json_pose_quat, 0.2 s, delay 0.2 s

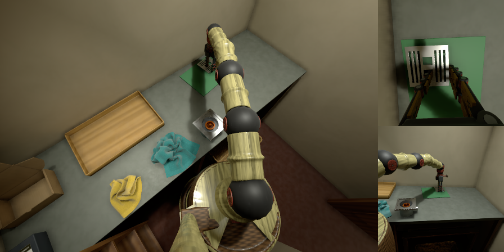R 897 -60 37, 5 -5 -100, -78 -62 -1, 45. Base. Head -6 65. Camera 43 185 927, 41 -5 -91, -11 -99 0
{"arm": {"position": [0.897, -0.060, 0.037], "rotation": [0.012, 0.901, -0.433, 0.032], "gripper": 0.045}, "base": [0.000, 0.000, 0.000], "head": [-0.105, 1.133]}

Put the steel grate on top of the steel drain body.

{"arm": {"position": [0.897, -0.060, 0.074], "rotation": [0.012, 0.900, -0.434, 0.032], "gripper": 0.037}}
